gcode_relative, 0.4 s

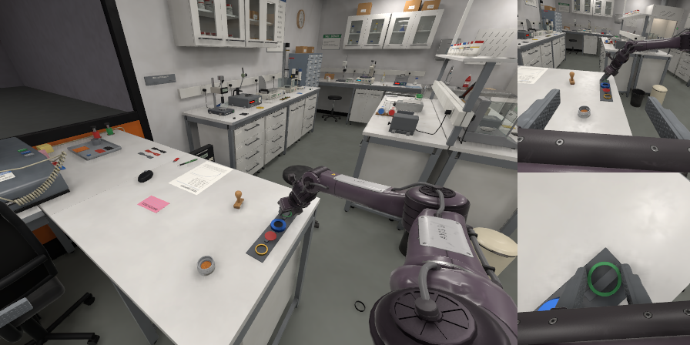R 562 -573 25, 49 -18 -85, -35 -94 0, 43. L 414 99 278, 25 -97 -7, -97 -25 2, 110. Base. Camera 124 -59 605, 66 -55 -51, -64 -77 0

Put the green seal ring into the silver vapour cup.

T1 G91 G1 X0.0 Y0.5 Z9.1 A-0.2 B-0.3 C0.0 S37.4
